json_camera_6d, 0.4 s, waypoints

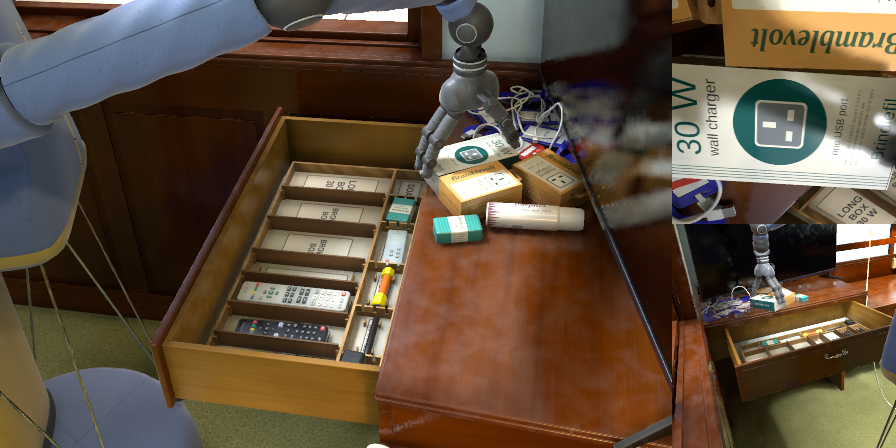R 251 -134 1673, 8 79 61, -94 26 -23, 152, tips 0 -96 174, 15 93 177, -15 93 177. Base. Camera 1823, -7 -79 -61
{"arm": {"position": [0.251, -0.134, 1.673], "rotation": [0.338, 0.552, -0.762, -0.938, 0.263, -0.225], "gripper": 0.152, "thumb": [0.000, -0.096, 0.174], "index": [0.015, 0.093, 0.177], "middle": [-0.015, 0.093, 0.177]}, "base": [0.000, 0.000, 0.000]}

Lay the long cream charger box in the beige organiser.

{"arm": {"position": [0.249, -0.150, 1.662], "rotation": [0.330, 0.555, -0.763, -0.941, 0.258, -0.219], "gripper": 0.151, "thumb": [0.000, -0.087, 0.178], "index": [0.015, 0.084, 0.180], "middle": [-0.015, 0.087, 0.179]}, "base": [0.000, 0.000, 0.000]}
